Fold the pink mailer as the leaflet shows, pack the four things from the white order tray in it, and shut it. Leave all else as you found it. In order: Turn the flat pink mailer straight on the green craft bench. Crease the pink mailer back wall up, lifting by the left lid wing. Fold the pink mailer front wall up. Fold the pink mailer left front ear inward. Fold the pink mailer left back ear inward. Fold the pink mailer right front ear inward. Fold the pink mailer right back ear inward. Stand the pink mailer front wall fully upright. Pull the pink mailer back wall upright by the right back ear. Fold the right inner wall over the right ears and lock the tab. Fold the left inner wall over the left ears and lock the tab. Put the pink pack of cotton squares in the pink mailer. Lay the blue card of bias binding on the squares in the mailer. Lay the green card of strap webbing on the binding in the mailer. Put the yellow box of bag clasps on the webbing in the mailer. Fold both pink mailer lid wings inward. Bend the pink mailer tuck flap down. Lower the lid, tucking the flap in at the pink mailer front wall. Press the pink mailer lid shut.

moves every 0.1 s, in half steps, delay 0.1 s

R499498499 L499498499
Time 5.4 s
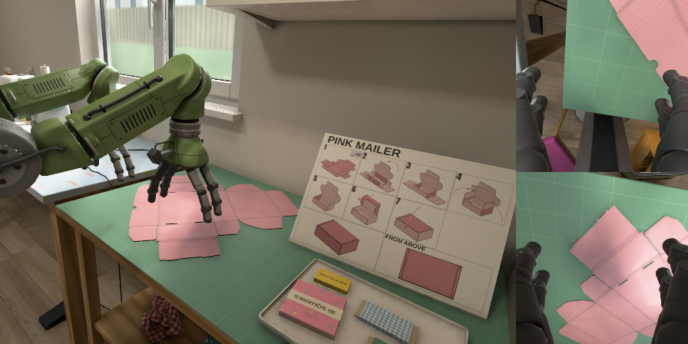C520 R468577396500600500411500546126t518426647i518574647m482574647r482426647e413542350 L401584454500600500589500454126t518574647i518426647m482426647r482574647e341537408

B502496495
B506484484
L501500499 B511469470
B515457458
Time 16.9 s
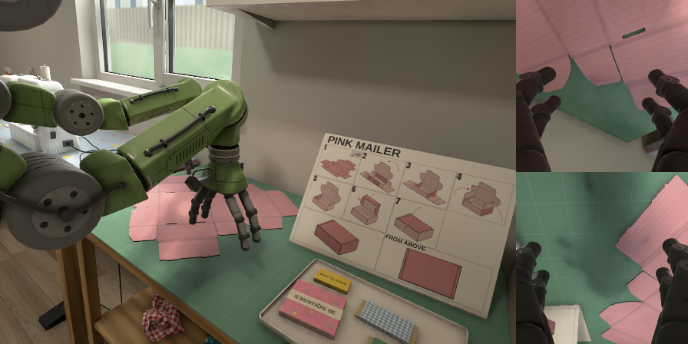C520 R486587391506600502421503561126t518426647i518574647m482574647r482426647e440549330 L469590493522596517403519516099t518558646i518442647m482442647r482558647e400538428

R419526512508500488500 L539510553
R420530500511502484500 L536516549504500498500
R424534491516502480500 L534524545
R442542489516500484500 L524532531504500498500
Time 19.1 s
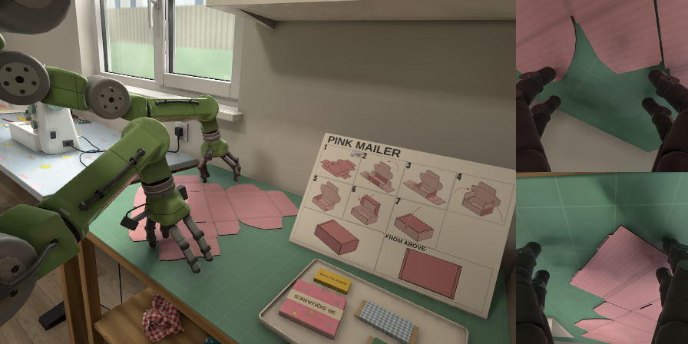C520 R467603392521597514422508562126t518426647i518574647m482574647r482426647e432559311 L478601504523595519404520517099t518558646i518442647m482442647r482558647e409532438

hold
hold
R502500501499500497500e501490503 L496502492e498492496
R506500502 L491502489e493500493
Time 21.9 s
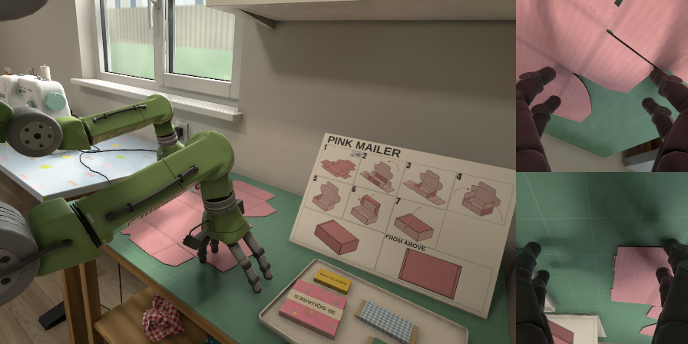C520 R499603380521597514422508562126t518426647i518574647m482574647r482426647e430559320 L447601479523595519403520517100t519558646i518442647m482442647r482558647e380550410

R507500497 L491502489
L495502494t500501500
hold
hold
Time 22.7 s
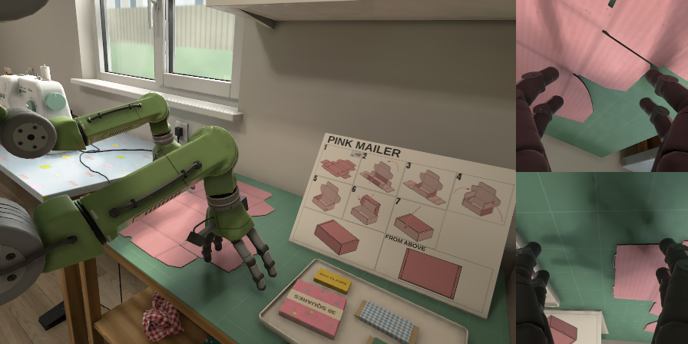C520 R498597382522596514422509562126t518426647i518572648m482574647r482426647e431558321 L446598479523595519403520517081t519549647i518452646m482452646r482548646e380549410

R467456548502500501500 L509474516498494499500t500494500i500512493m500512493r500488493
R458472554503498502500i500502499 L511482520496486499500t500496499i500513487m500513487r500487487
R450488555505498503500 L512492521494482498500t500495496
R447494556505500503500 L510498521494482498500t500493491
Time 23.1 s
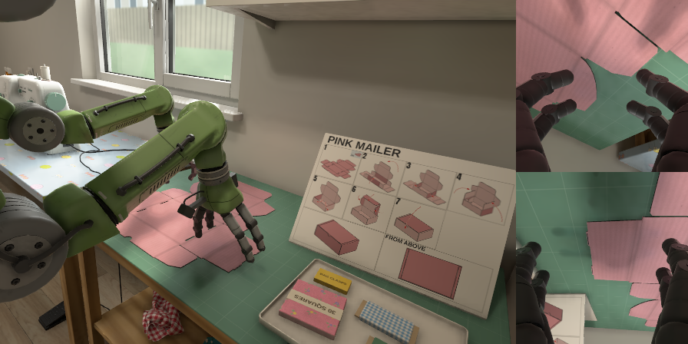C520 R491592392521596516422507562126t518426647i518574647m482574647r482426647e435558323 L448595483522596518403521508060t519543645i518466635m482466635r482534635e383546414

R445500555505500503500 L510502521494480498500t500491489i500502496m500502496r500498496
R445500555505498503500 L508504520494480498500t500496493
R445500552508498503500 L508504520494482498500t500498495
R444500554512498501500 L508504520496482499500t500498496
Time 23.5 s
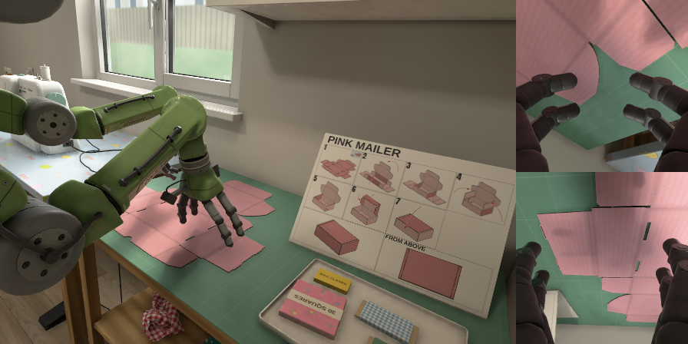C520 R477592406520596520421503562126t518426647i518574647m482574647r482426647e437559326 L450597488520597516403522492050t519535634i518468631m482468631r482532631e387544419

R442500550515498496500 L509502518496480499500t500497499i500502499m500502499r500498499
R439502546520498489500 L509502518494480498500t500497502i500506498m500506498r500494498
R436504541526500484500 L508504520494480498500t500499499i500499500m500499500r500501500
R432504538532500478500 L510504521494482498500
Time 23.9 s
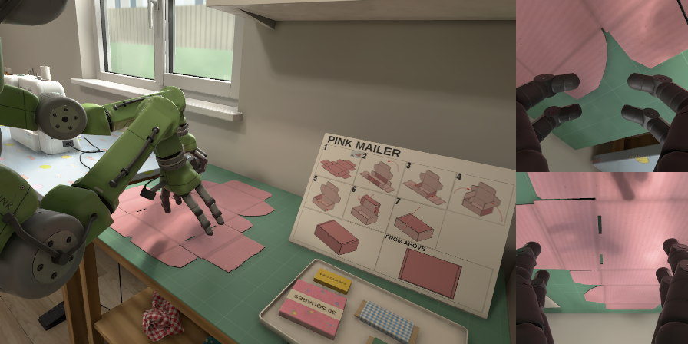C520 R466593415527591532421502562126t518426647i518574647m482574647r482426647e436562324 L452598492519597515405522478044t519532634i518471630m482471630r482529630e390541424

R432504536537498474500 L510508521494482498500t500500497
R432508536537498474500 L511510520494482498500
R437522532534498475500 L513514514496486499500
R447536527529498479500 L513516509498492499500
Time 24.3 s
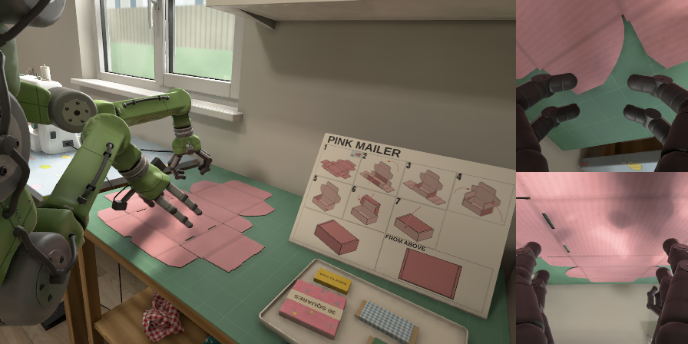C520 R453595424542574552421502562126t518426647i518574647m482574647r482426647e438565317 L455600496517598512408521466048t519532631i518468631m482468631r482532631e394538429

R467546516521498488500 L509516504
R488548504 L506512502
R498532499 L503506499
L501502498
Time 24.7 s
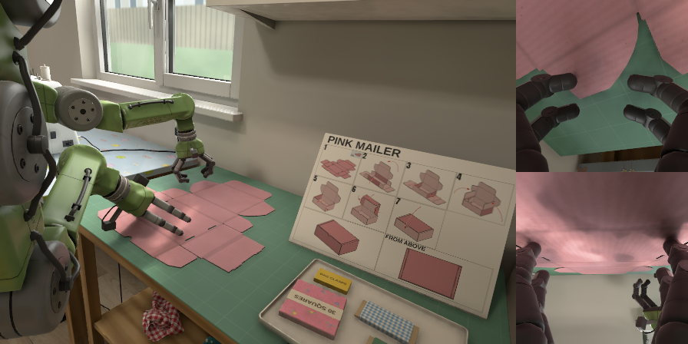C520 R448602426546566559421500562126t518426646i518574646m482574647r482426647e440567315 L457603497518598513409521464048t519532631i518468631m482468631r482532631e396538430

hold
hold
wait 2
R502518494t502501501 L503516499502500504500
R500526493t502502501 L506532502503498507500
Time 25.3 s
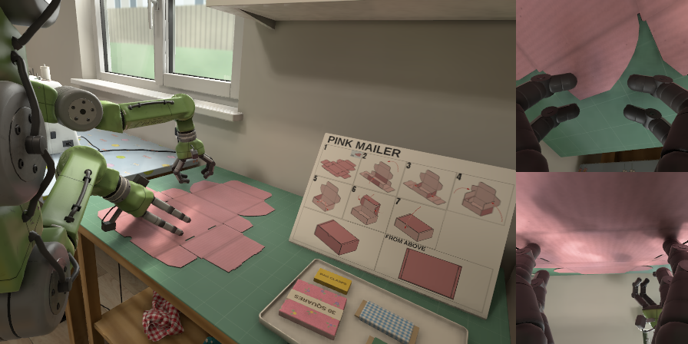C520 R448602426546566560421499562126t517425646i518574647m482574647r482426647e440567315 L457604497517598513409520465048t519532631i518468631m482468631r482532631e396538430

L512526501504498505500
Rt503503501 L516508499501500498500
L511496498497504486500
Rt504504501 L507494497491508474500
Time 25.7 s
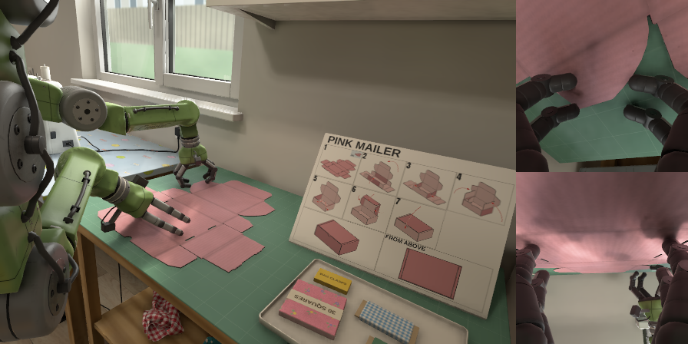C520 R448602427546566560421498562126t517424646i518573647m482574647r482426647e440567315 L459607497518597513409522465051t519535631i518468631m482468631r482532631e397539431

Ri500502500 L507492497485514473500
L509490497483520476500t500496499
Rt505505502i500503499 L512490496485528483500t500495499
Rt505506502 L515492493489534488500
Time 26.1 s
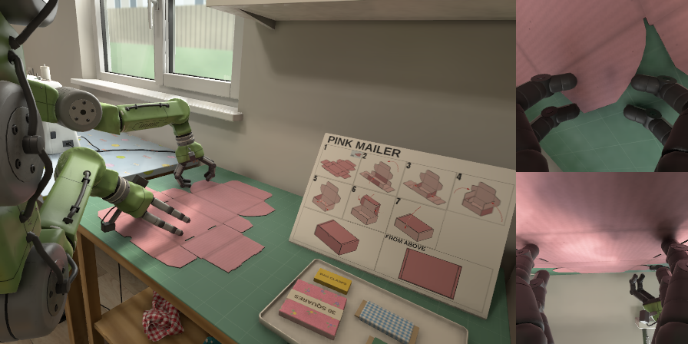C520 R448602426546566560421498561126t517424646i518573648m482574647r482426647e440567315 L460606496533594501409532473051t518535632i518468631m482468631r482532631e394538435

L516494491493536493500t500494498
L514496490498538496500t500493498
Rt504507503i500504499 L512496489499538497500
Ri500504498 L512496489501538498500t500493498
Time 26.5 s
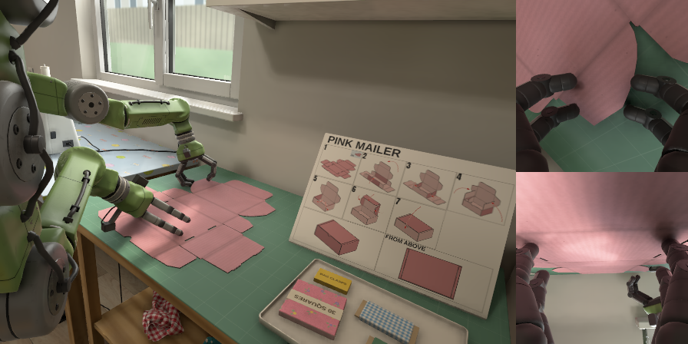C520 R448602427546566560421499562126t518424646i518573647m482574647r482426647e440567315 L462606494535593488406535498051t518535631i518468631m482468631r482532631e397535440

Rt504508503 L508496488508538498500t500492498
L504498488515534496500r500499500
Ri500504498 L502498489523528494500
Rt504509503 L502496489530520492500r500497500
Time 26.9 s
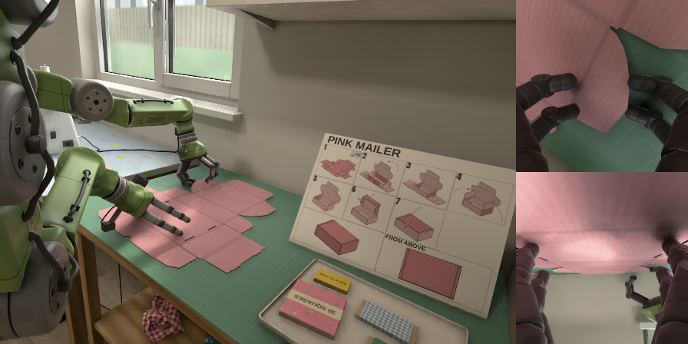C520 R448602427547566559422499562126t518424646i518573647m482574647r482426647e440567315 L462606492533594488410535527046t518530631i518468631m482468631r482535631e397537438

Ri500504499 L502494489536510491500
Ri500504499 L503496492537504489500
Rt504509503 L503496495531500490500t500499500r500494499
L503496495525498493500t500501501
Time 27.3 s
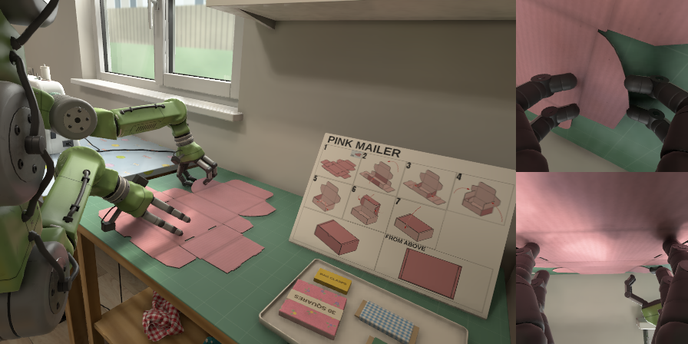C520 R448602426547566559422500562126t518425646i518574647m482574647r482426647e440567315 L462605492538592507414533539044t518528629i518468631m482468631r482536631e390547426

Rt504509503 L504496498521496495500r500493498
Rt504510503 L506498499519494494500t500502501r500493498
L507498500518492495500t500502502r500492498
L509496501514488497500t500502502
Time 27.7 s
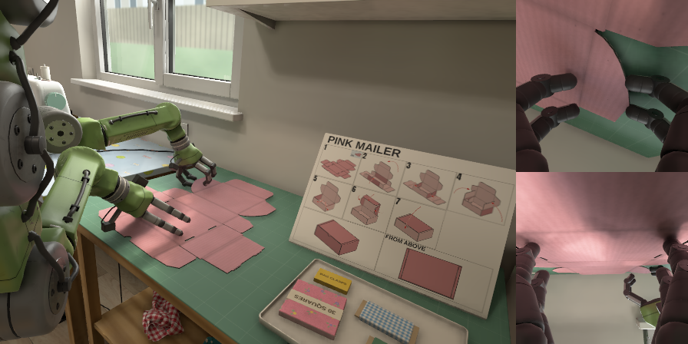C520 R448602426547566559422500562126t518425646i518574647m482574647r482426647e440567315 L462605492541588524413530540046t518531631i518468631m482468631r482535631e387551419

L509496501512484496500r500492498
L509496504512482496500t500501501r500492498
Rt504510503 L512498508511476498500
L514498512506472499500r500492498
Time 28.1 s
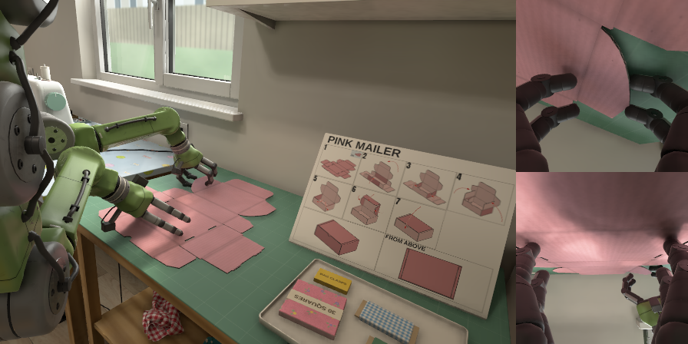C520 R448602426547565559422500562126t518425646i518574647m482574647r482426647e440567315 L463604494538585536409528530048t518533632i518468631m482468631r482533631e386553416

Rt504511503 L514498519496472499500
L513500523487476501500r500493498
L512498525477482501500r500494498
Ri500502499 L507498525468486500500
